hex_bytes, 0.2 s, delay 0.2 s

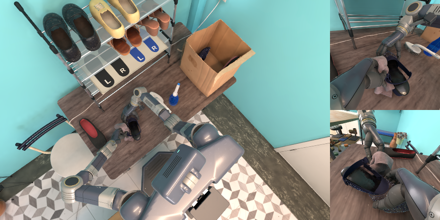R -166 1434 373, 16 90 -40, -92 -1 -38, 73, tips 22 3 126, 21 91 126, 3 92 125, -13 90 121, -27 89 109. L -185 1402 259, 67 73 15, 36 -14 -92, 0, tips 22 -69 112, 19 -84 126, 5 -35 119, -12 -62 122, -27 -64 110. Base. Camera 1467, 5 95 30, 100 -5 0

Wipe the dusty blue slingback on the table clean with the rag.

7F880080180080080063F80080080080080080080080080080080080080080080082E6E2851800800800FFF800800800800800800800800800800800800800800800800800800
